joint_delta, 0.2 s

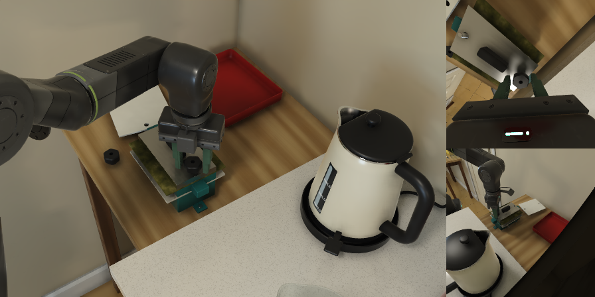R joints 44 34 73 0 73 164, 395 -414 114, 0 0 -100, -47 -88 0, 43. Torso joints 374. Camera -223 -273 838, 65 -21 -73, -28 -96 3

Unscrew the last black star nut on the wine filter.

R501501497501503508483
